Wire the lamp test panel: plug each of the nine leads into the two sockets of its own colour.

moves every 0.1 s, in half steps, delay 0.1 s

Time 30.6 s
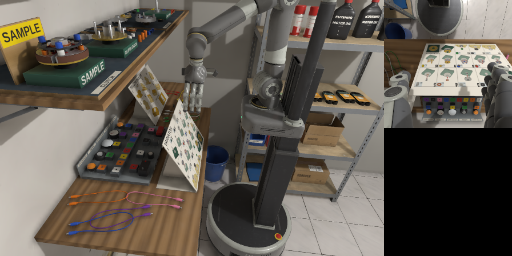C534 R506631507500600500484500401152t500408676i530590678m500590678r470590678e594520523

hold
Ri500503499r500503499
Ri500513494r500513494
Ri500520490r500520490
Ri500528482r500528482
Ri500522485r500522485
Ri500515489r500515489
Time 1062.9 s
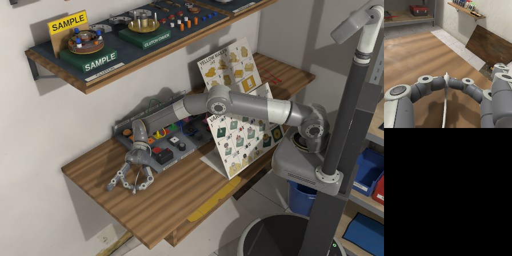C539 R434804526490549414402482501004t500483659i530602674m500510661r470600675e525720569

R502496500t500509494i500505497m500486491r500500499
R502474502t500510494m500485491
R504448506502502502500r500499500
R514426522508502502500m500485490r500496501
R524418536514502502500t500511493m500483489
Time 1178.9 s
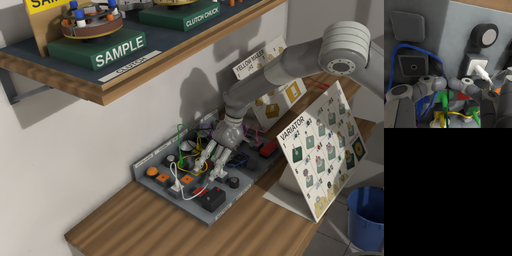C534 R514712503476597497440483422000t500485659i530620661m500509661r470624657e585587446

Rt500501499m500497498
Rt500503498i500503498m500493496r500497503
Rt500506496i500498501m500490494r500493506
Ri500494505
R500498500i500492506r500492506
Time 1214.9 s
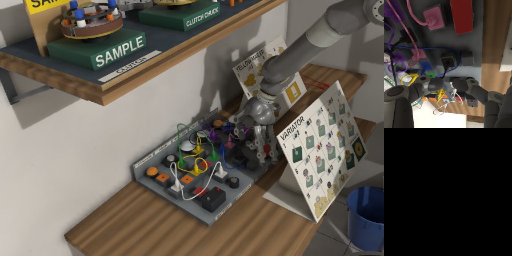C534 R534693508461592495550517415015t500479657i530624657m500518660r470625657e612564457

hold
R506492505500502502500t500497500m500503500
R521472514502508504500
R536450525503516510500m500503500
R545436536502522516500
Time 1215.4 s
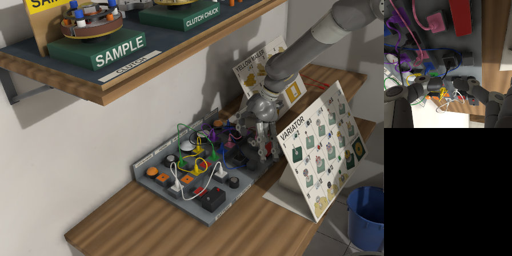C534 R538687511457590499544521412020t500477658i530625657m500521660r470625657e620560457

R548432547502528518500
R549438557504532518500
R544450564506534517500
R535464578511536513500
R526474587515534509500
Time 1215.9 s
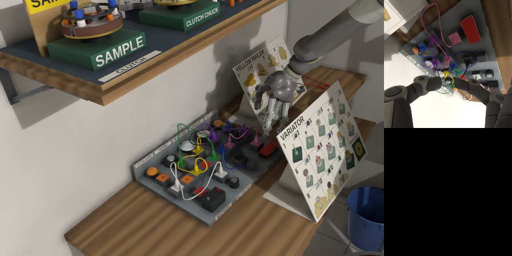C534 R550671528445581519511530405021t500477658i530625657m500521660r470625657e641553460

R522480590517532508500
R522482588517530508500
R524486581518526504500
R527488573516524500500
R537492572516524498500
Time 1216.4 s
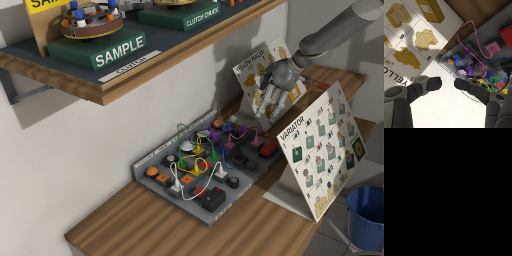C534 R557666552450573546484544412021t500477658i530625657m500521660r470625657e640553461

R551498573515528493500
R558506564511528491500e489504511
R556510547507524489500e495502514
R559512540503522486500e495502516
R567518538500524484500
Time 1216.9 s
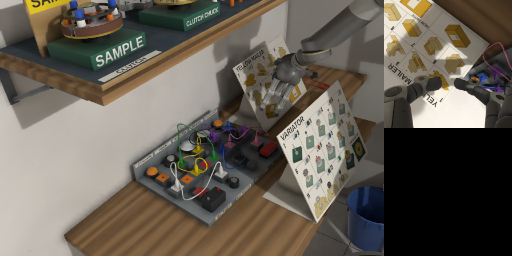C534 R571668568467572561470553421021t500477658i530625657m500521660r470625657e638554464

R575526535496528482500
R582532528492528481500
R582530522492528483500
R574524521493528485500
R558518520497524488500
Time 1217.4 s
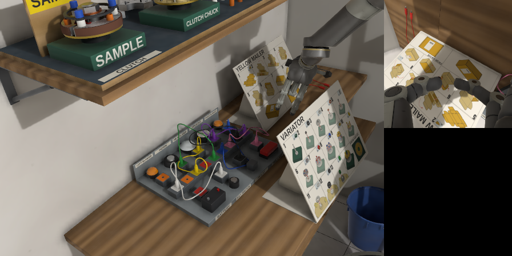C534 R593675576495579562459555427021t500477658i530625657m500521660r470625657e635555470

R533510511499514494500
hold
hold
hold
hold
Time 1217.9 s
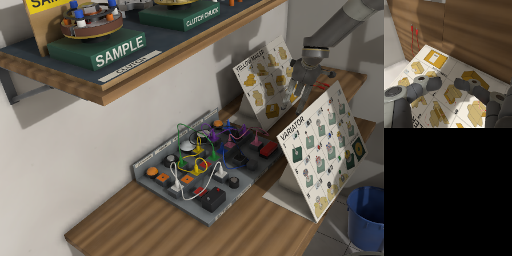C534 R600677578503579561455555430021t500477658i530625657m500521660r470625657e633556472

R504502502500504500500
R519512508500518504500
R535522511501530510500
R543526514501536512500
R545524514501538512500
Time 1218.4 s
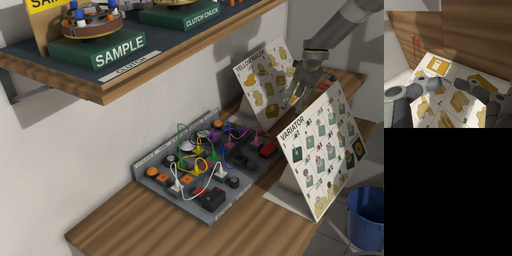C534 R606681580510580559438552441021t500477658i530625657m500521660r470625657e628558474

R545522516503540510500
R543520516505540511500
R541516514507538511500
R543514514507536511500
R543514514507536509500
